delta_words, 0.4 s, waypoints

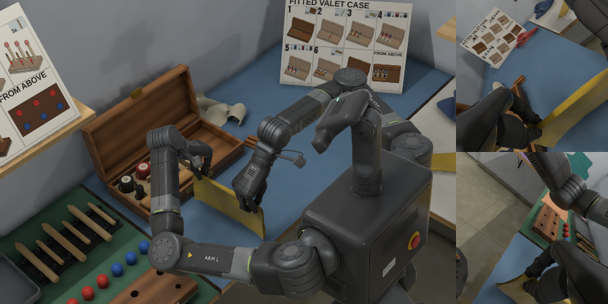R 2 1376 1214, 0 100 0, -69 0 -72, 0, tips 14 36 124, 22 46 124, 7 47 125, -10 43 56, -22 42 51. L -139 1374 1349, -1 100 0, -69 0 -72, 0, tips 16 -37 125, 26 -47 125, 7 -49 125, -10 -43 56, -22 -42 51. Base. Camera 1496, -3 69 72, 100 5 0

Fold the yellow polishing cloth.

R left 1 up 8 near 1 tipaway 0 open 1t504530486i497488493m497487492r500500500l500500500 L up 7 tipaway 0t503467485i493513493m497514491r500501500l500500500 B500500500
